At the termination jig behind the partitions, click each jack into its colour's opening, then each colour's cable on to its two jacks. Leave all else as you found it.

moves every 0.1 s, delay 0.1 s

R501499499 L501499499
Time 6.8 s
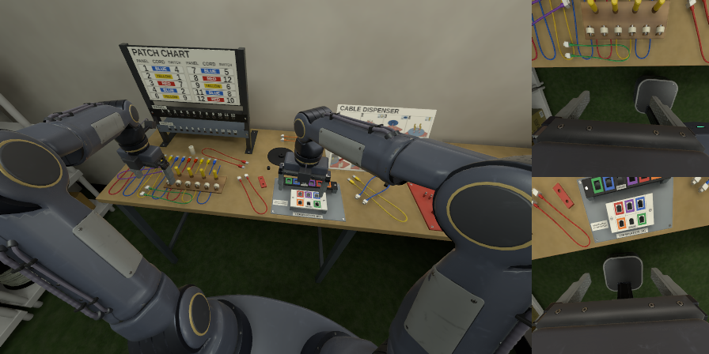C547 R524619344500600500598500478110e557540276 L407622358500600500598500479110e423542284

B501498500
B502495500
B505489501
B508483502
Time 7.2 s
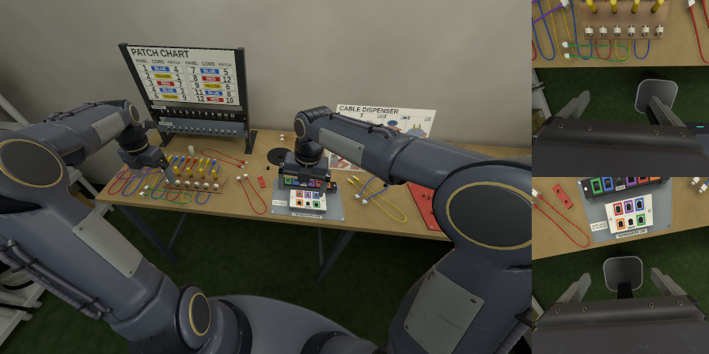C547 R525619344500600500598500478110e557541276 L407622358500600500598500479110e423542284

B511477502
B513472502
B514467502
B516462503
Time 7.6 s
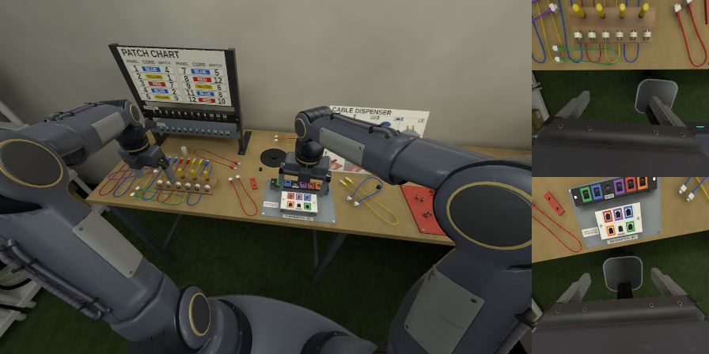C547 R525619344500600500598500478110e556541275 L408622358500600500598500478110e422542284

B519458504
B522453504
R501500499 B523449504
B525445504
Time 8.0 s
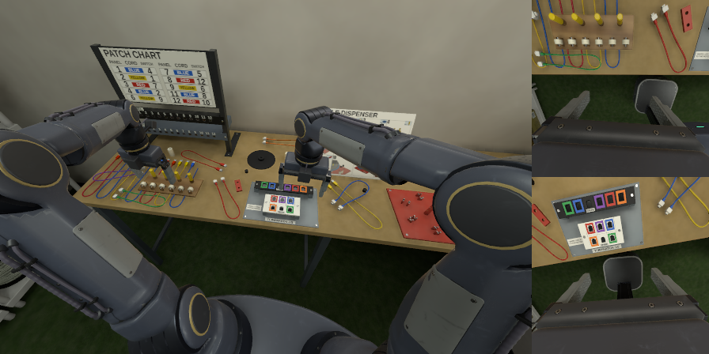C547 R525619344500600500598500478110e555541275 L408622358500600500598500479110e421542284

B526443504
B528439505
B529437505
B530435505
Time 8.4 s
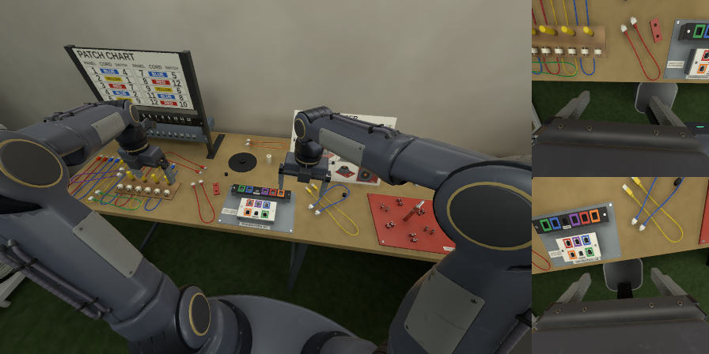C547 R525619344500600500598500478110e554540275 L407622358500600500598500479110e420542284

B530433505
B531432505
B531432505
B530433506
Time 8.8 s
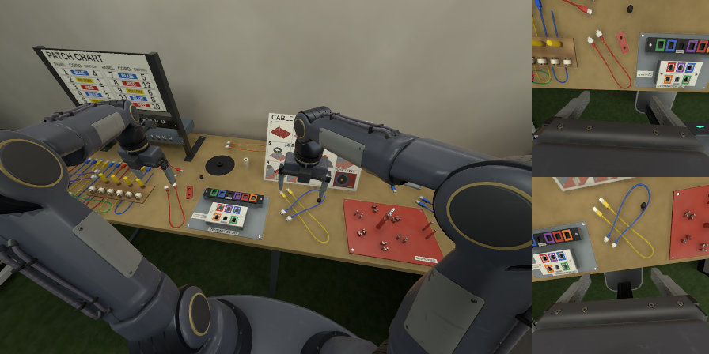C547 R524619344500600500598500478110e553541275 L407622358500600500598500479110e419542284

B530433506
B530435505
B529436505
B529437505
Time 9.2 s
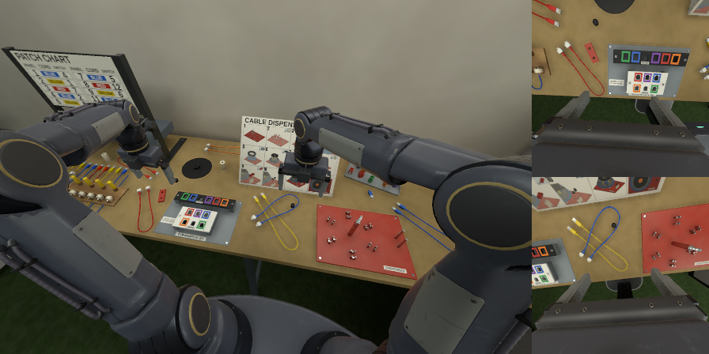C547 R524619344500600500598500478110e553540275 L407622358500600500598500479110e419542284

B528440505
B527442504
B525445504
B522450504
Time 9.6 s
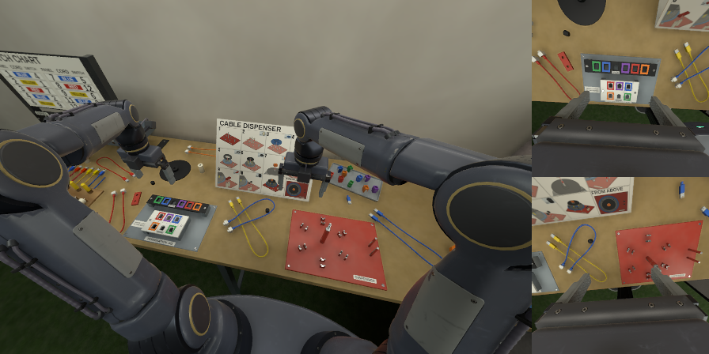C547 R524619344500600500598500478110e554540275 L407622358500600500598500479110e420542284

B520454504
B519457503
B518462503
B516466503
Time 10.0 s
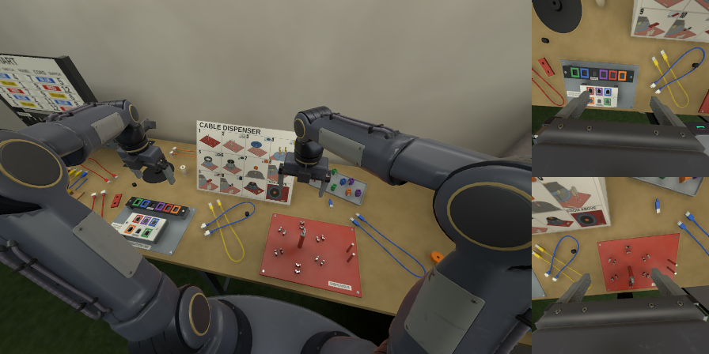C547 R524619344500600500598500478110e555540275 L407622358500600500598500479110e421542284

B513471502
B510476502
B508483501
B505489501
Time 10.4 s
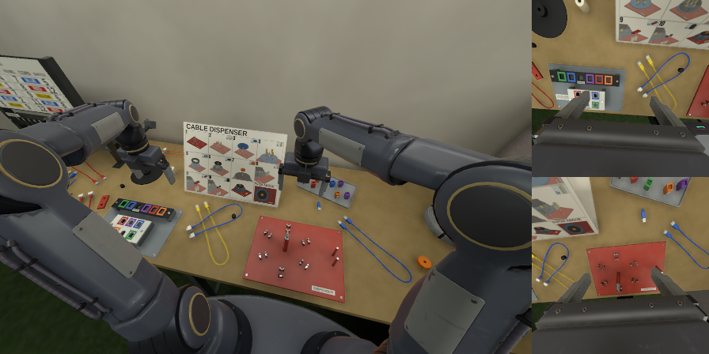C547 R524619344500600500598500478110e556540275 L407622358500600500598500479110e422542284

B502494500
hold
hold
hold
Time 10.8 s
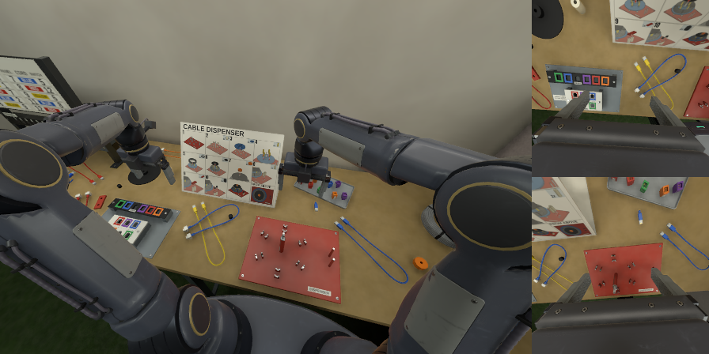C547 R524619344500600500598500478110e557540276 L407622358500600500598500479110e423542284

hold
hold
hold
R502500499500500500460 L502499499500500500460
R505503503501503500460 L508500499500503500460
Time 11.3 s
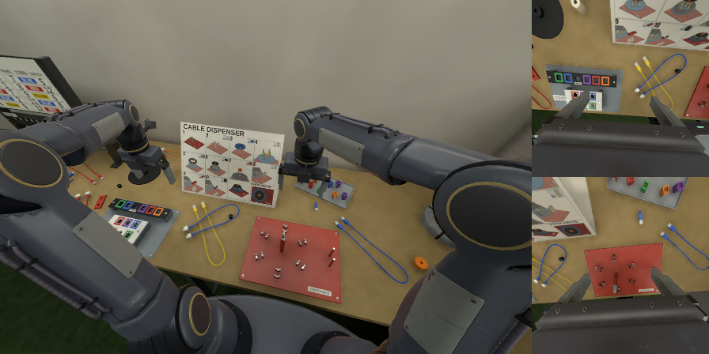C547 R524619344500600500598500478110e557540276 L407622358500600500598500479110e423542284

R511507510501507500460 L517501499501507500460
R520514519502512500500 L532503499502512500460
R528521528503517500500 L545505499502517500460
R533524533503521500460 L553506499502521500460
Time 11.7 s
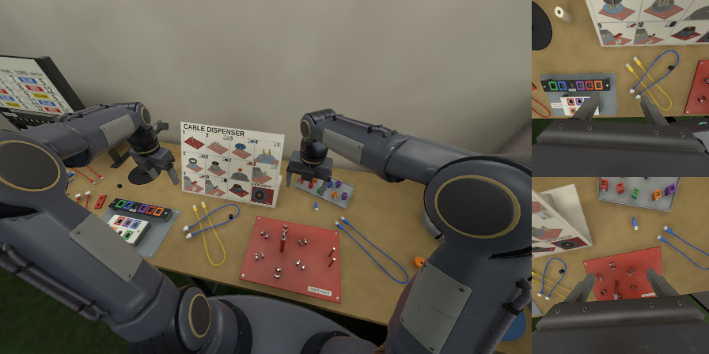C547 R530624350500600502594500466087e557542279 L417624359500600501594500466070e424541283

R535526535503522500460 L556506499502522500460
R536526535504522500460 L557506499502522500472
R535526535504522501460 L557506499503522500500
R536526536504523501467 L558506498503523500500
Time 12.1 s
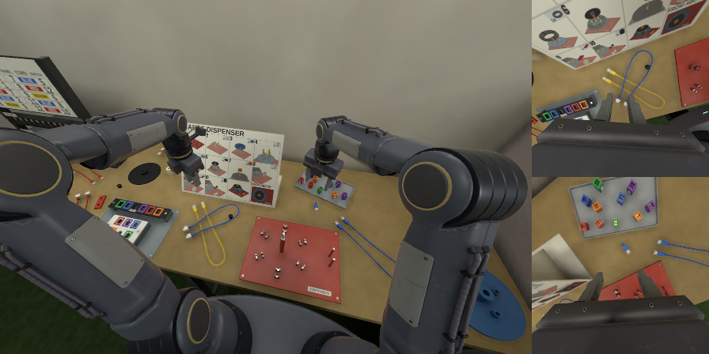C547 R545635366501600506578502437054e557548289 L441627359501600504578502438025e426540284

R536526536504523501500 L558506498502523501500
R536526536505522501500 L557507499502522501500
R535527535505522502500 L557507499503522501500
R531525531504520502500 L557506500503523501500
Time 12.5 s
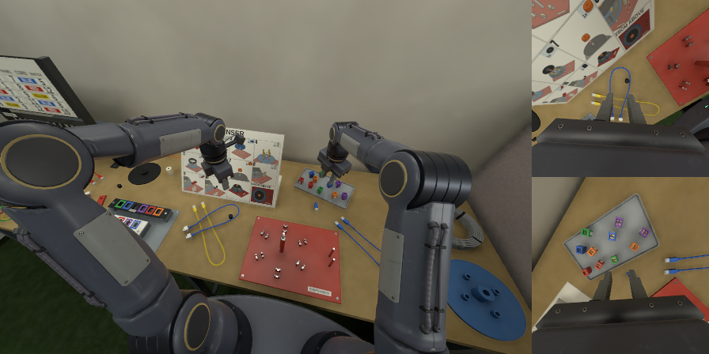C547 R560647382502599510553508415029e559559301 L465630359501600507553506415025e429541289

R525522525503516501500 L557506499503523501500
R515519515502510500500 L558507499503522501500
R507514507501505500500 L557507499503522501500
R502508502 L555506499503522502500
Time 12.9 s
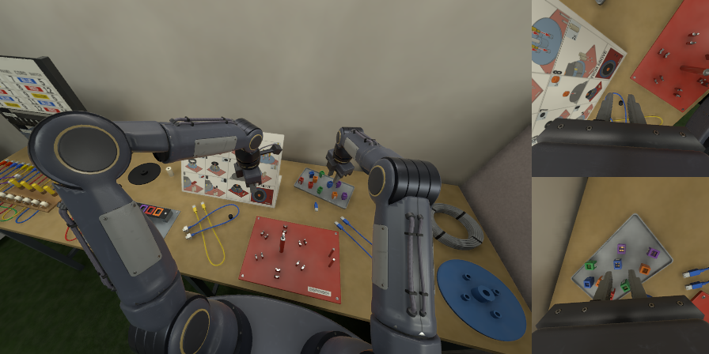C547 R568656391503599513535511407029e561571309 L489633359502599511522510403025e436543299

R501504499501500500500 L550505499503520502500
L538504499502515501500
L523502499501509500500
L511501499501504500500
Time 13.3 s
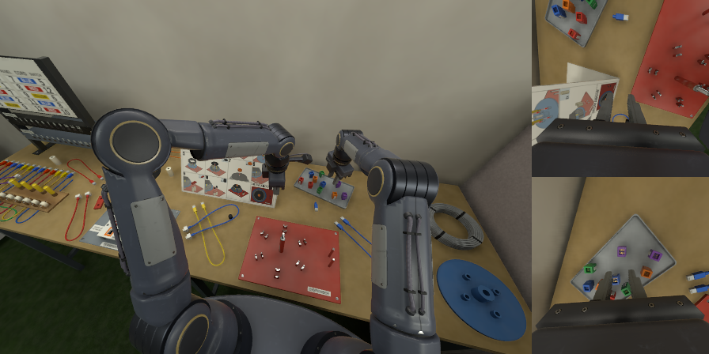C547 R569658391503599514534512407029e561572310 L508635359503599513496513401025e447547308

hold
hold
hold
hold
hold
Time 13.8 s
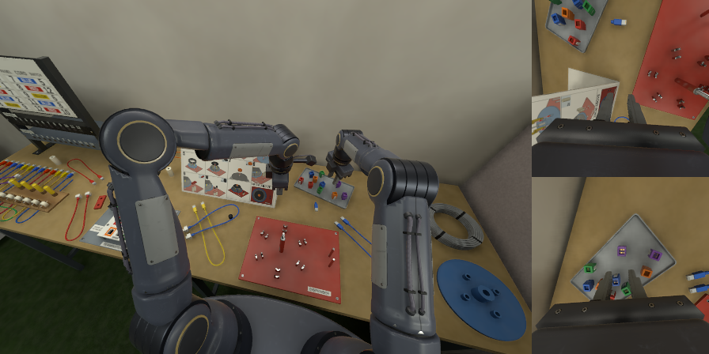C547 R569658391503599514534512407029e561572310 L510636359503599514494514401025e448548309

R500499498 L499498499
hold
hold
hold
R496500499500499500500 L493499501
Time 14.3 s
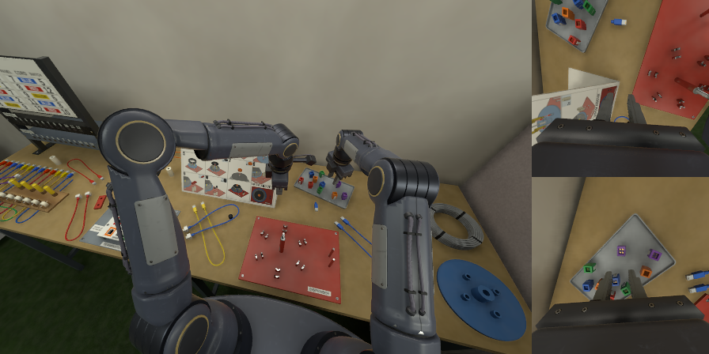C547 R569658391503599514534512407029e561572310 L509635359503599514494514401025e448548309

R490502500500497500500 L486499503
R483505500500494499500 L479499506
R480506501500493499500 L477499507
R484505501500494499500 L483499505
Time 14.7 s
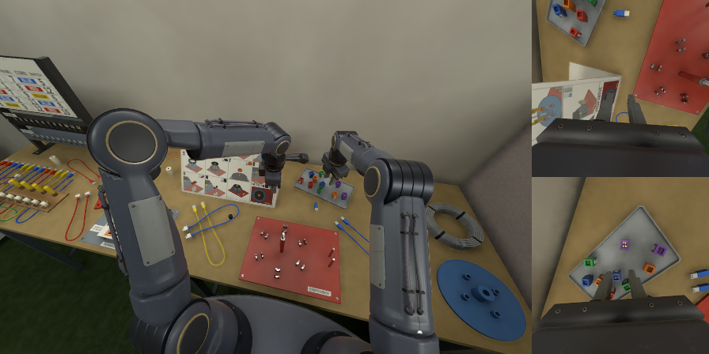C547 R564660392503599514540511409029e560572310 L503635361503599514494514401025e445547308

R491502500 L492499501500501500500
R496501499500498500500
L500499499
hold
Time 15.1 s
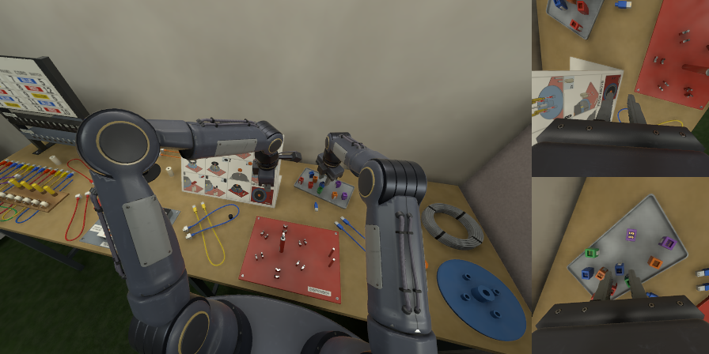C547 R560661392503599514544511411029e558573311 L500635362503599514493514401025e443547307

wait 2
R500501499500501500500
R500503500500502500500
R500508501
R500512502500501500500
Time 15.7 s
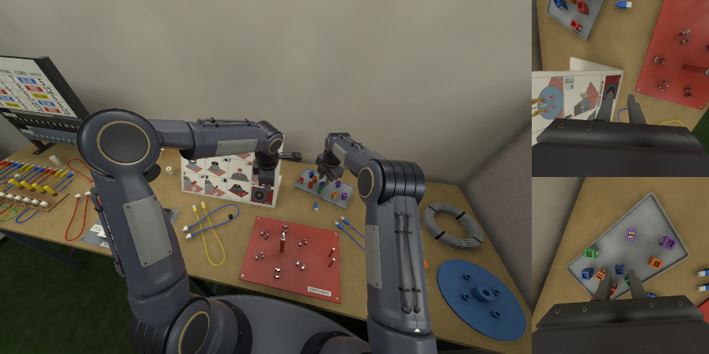C547 R560662392503599513543511410029e557574311 L500635362503599514493514401025e443547307

R500514501
R500512500
R501508500
hold
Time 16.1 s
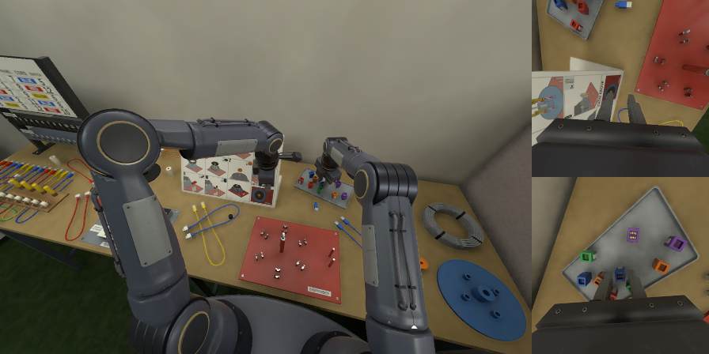C547 R560668393503599513542511410029e557577313 L500635362503599514493514401025e443547307

R500500499
R499499499501500500471
hold
hold
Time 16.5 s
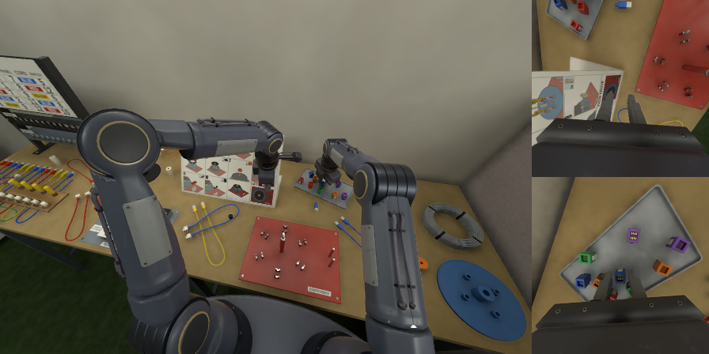C547 R560669393503599514542511410029e557577314 L500635362503599514493514401025e443547307

hold
hold
hold
hold
hold
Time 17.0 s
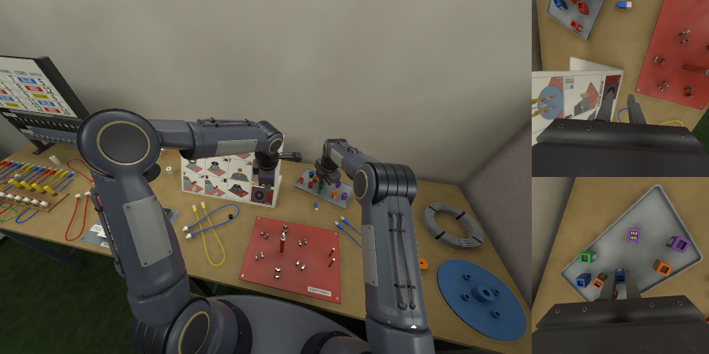C547 R560668393503599514542511410016e557577314 L500635362503599514493514401025e443547307

R500494498
R500488497
R500478495
R499471491
R496469480
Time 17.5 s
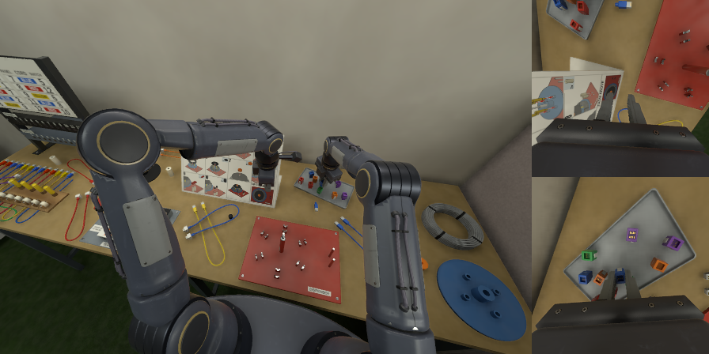C547 R560664392503599514542511410016e557574312 L500635362503599514493514401025e443547307

R494472467 L500499498
R493476456 L500497492
R491478448 L501494483
R491480445499500500500 L502490469
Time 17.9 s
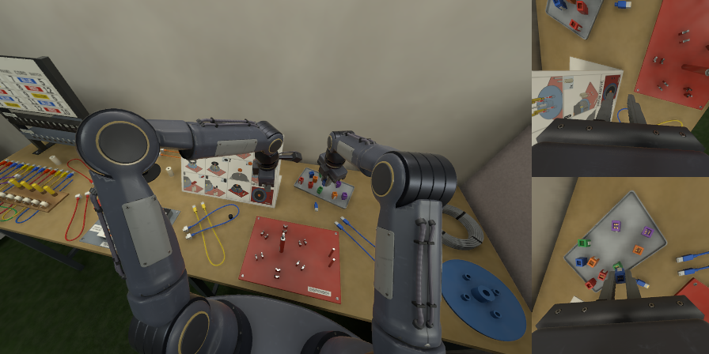C547 R558652380503599514542512410016e557559301 L500635361503599514493514401025e442546306

R491480446499499500500 L503488458
R493481446498495499500 L509490461
R495481445498491499500 L517496472
R497481445497487498500 L528505494
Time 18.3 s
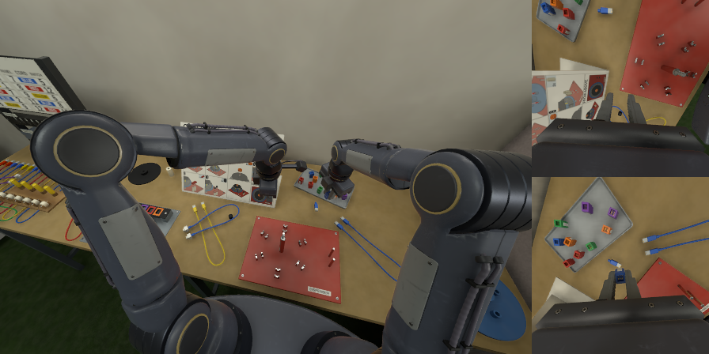C547 R555644357503599514545511411016e559544283 L502631347503599514494514401025e441542298

R499481446496484497500 L537513512
R499482446496482497500 L542518522e535521538
R499482445496481497500 L545520526500501500500
R499482448496482498500 L545521528
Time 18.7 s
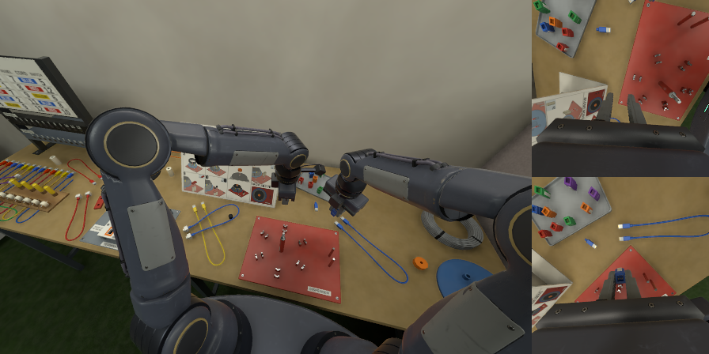C547 R554636334504599511564506423016e565536263 L516635350503599514493514401025e451546308

R501485457497484498500 L542521531
R505494480497487498500 L536520536
R509503505498492499500 L529520541
R510509524499496499500 L523521546
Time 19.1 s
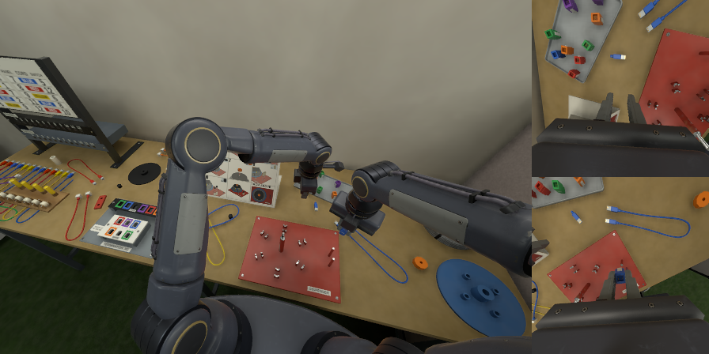C547 R554631318504600508580501440016e572535248 L534644364502599513493513401025e467559321

R510511530 L520520548
R507508522 L518519546
R504503511 L517519541
L512517529
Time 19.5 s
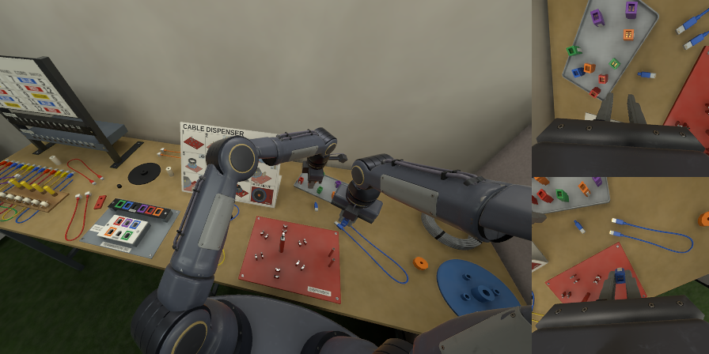C547 R559635328505600507582500443016e569536257 L543653383503599513493513401025e481576329

L506515517
L502510509
L500506503
L499502500
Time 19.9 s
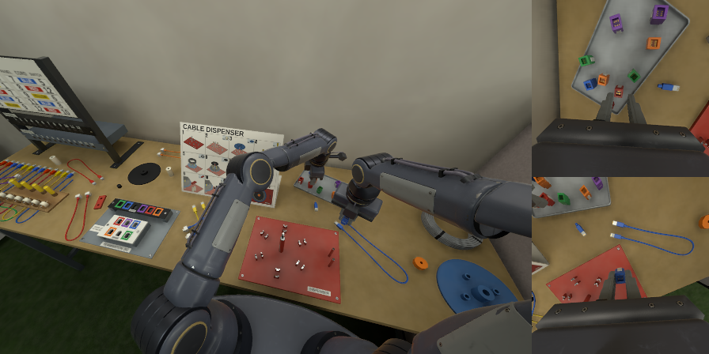C547 R559635329505600507582500443016e569536258 L547660392503599513493513401025e488587332

hold
hold
L499501500
L498504500500499500500
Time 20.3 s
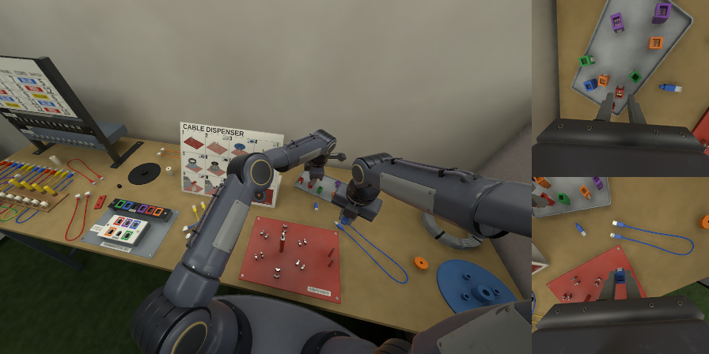C547 R559635329505600507582500443016e569536258 L547661392503599514493514401025e488588332

L498509501
L498512502500499500500
L499514502
L499512501
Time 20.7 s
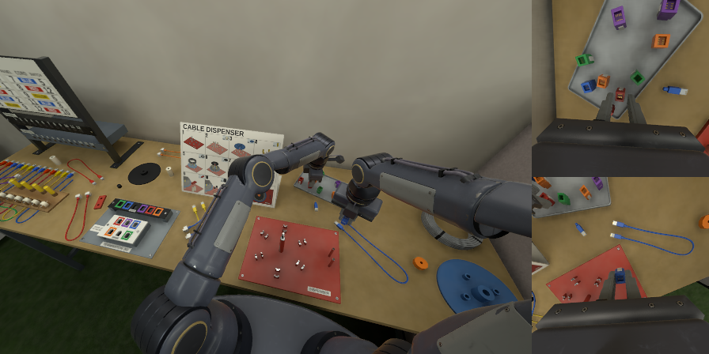C547 R559635329505600507582500443016e569536258 L547665393503599513494514401025e488590333

L499507500
L499503499
L500501499
hold
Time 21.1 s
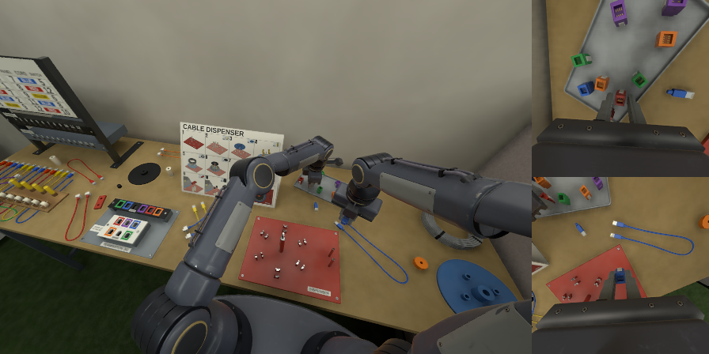C547 R559635329505600507582500443016e569536258 L547668393503599514494514401025e489592334

hold
L499499499500500499475
hold
hold
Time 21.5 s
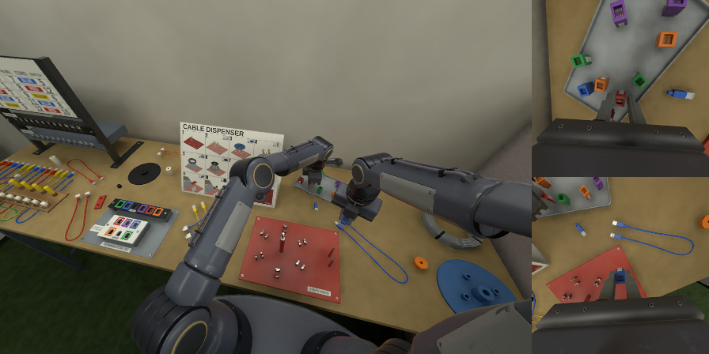C547 R559635329505600507582500443016e569536258 L547669394503599514494514401024e489592334

hold
hold
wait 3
L499494498
L499487498
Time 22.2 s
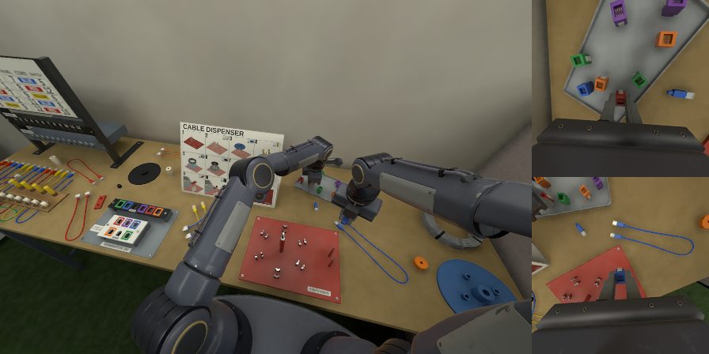C547 R559635329505600507582500443016e569536258 L547669393503599513494514401017e488592334

L498476496500499500500
L496467493500497500500
L491461487499493499500
L486459480498488499500
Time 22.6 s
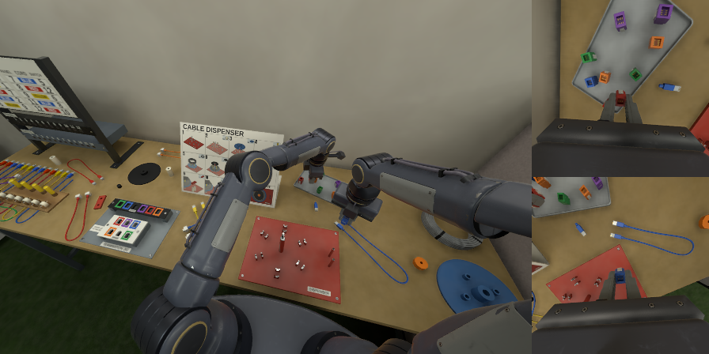C547 R559635329505600507582500443016e569536258 L546658391503599514497514401017e487586332

L481457474498486499500
L478457469498487499500e471461486
L476456468498491499500
L476458469498495500500
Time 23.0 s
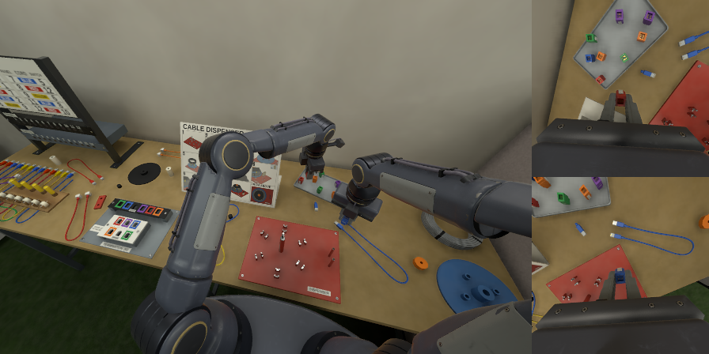C547 R559635329505600507582500443016e569536258 L538639380503599512516511402017e477569327

L478459470499498500500
L480463472
L485472479
L491483487
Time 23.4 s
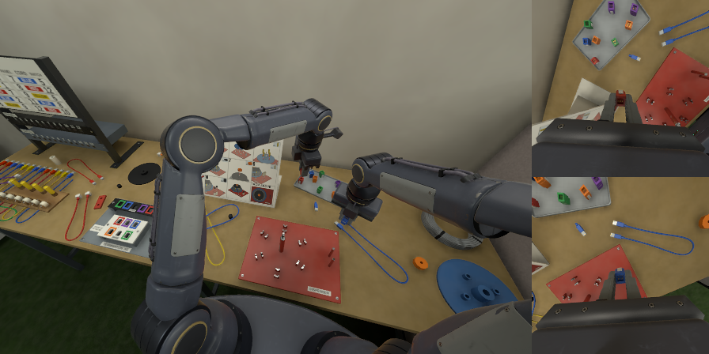C547 R559635329505600507582500443016e569536259 L529623368503599511519511402017e465555318

L496491494
hold
L499499499
hold
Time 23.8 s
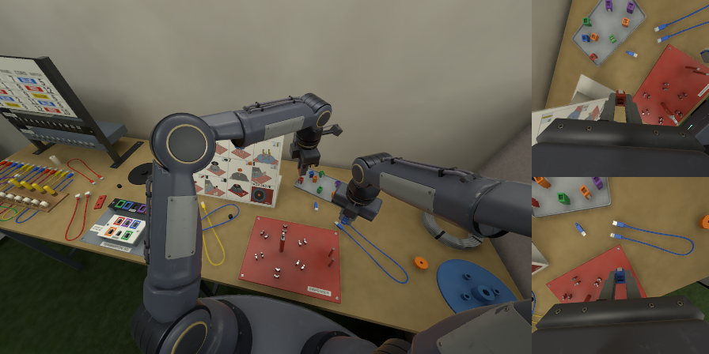C547 R559635329505600507582500443016e569536259 L528620366503599511519510402017e462552315

B500501501
B498507509
B494519523
B489533539
B485546553
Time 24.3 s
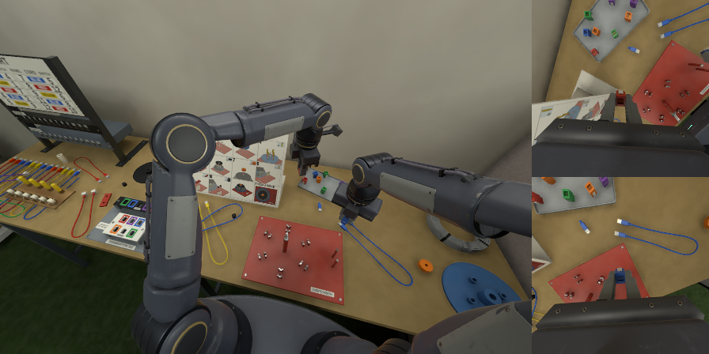C547 R558635329504600507582501443016e567536258 L527620366502599511519510402017e461552315

B483552562
B481556567
R502500499 B480557569
B481554566
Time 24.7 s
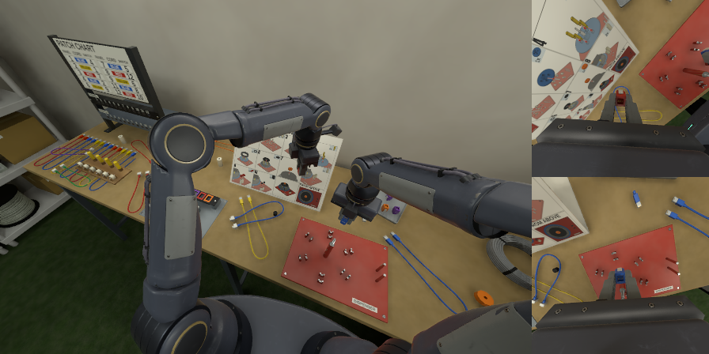C547 R559635329505600507582500443016e569536258 L527620366503599511519510402017e462552314

B484547557
B488537544
R503500499500500501500 B493524529
R503500499 B498510512
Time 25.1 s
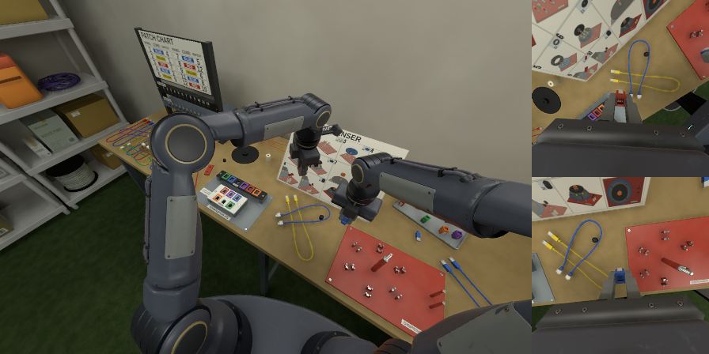C547 R560635329506600507582500443016e570536259 L528620366503599511519510402017e463552315

hold
hold
hold
hold
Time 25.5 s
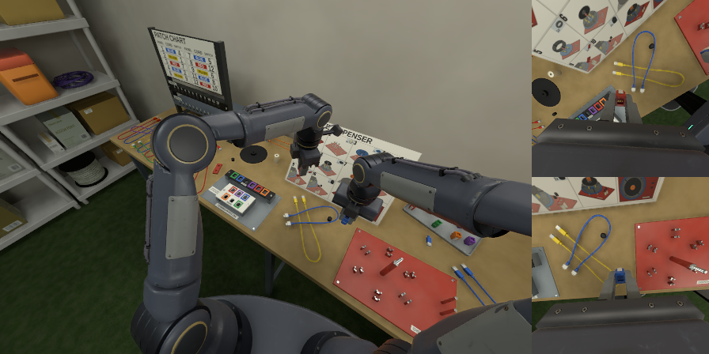C547 R559635329504600507582500443016e568536259 L528620366502599511519510402017e462552315

hold
hold
hold
R492499501 L494504501500497500500
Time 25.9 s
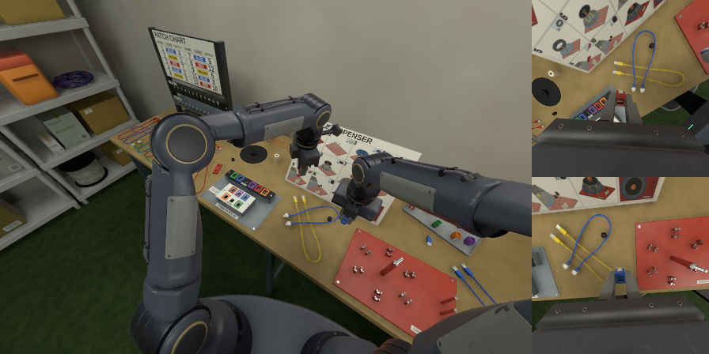C547 R559635329505600507582500443016e569536259 L527620366503599511519510402017e462552315

R483499503 L487509505499493499500
R468500506 L476518510498487499500
R456500508 L467526514497482499500
R447500511 L461532518497478498500
